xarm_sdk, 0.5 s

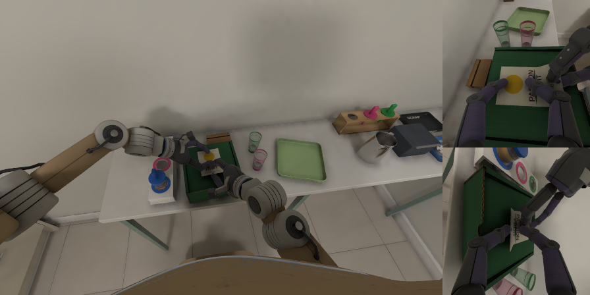R 389 -27 976, 68 42 -60, 64 4 77, 12, tips 0 -17 147, 0 12 146. L 455 -14 963, 15 -74 -66, -99 -16 -4, 29, tips 0 24 146, 0 -22 146. Base. Head -8 54. Camera 87 -9 1521, 58 -8 -81, -14 -99 0
right.set_servo_cartesian([388.9, -27.4, 975.6, 127.9, -14.0, 111.1])
right.set_gripper_position(80)
right.move_thumb(0.0, -16.5, 146.6)
right.move_index(0.0, 12.0, 146.2)
left.set_servo_cartesian([455.2, -14.2, 963.1, -176.1, -48.6, -83.9])
left.set_gripper_position(197)
left.move_thumb(0.0, 23.7, 145.8)
left.move_index(0.0, -22.2, 146.5)
base.move(0.0, 0.0, 0.0)
head.move(-7.9, 54.0)

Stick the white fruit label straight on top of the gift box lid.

right.set_servo_cartesian([373.7, -27.9, 976.7, 127.9, -14.1, 111.2])
right.set_gripper_position(109)
right.move_thumb(0.0, -18.5, 145.7)
right.move_index(0.0, 14.6, 146.3)
left.set_servo_cartesian([454.3, -13.5, 957.7, -175.9, -48.1, -83.9])
left.set_gripper_position(210)
left.move_thumb(0.0, 23.3, 146.7)
left.move_index(0.0, -23.5, 147.5)
base.move(-0.1, 0.2, 0.0)
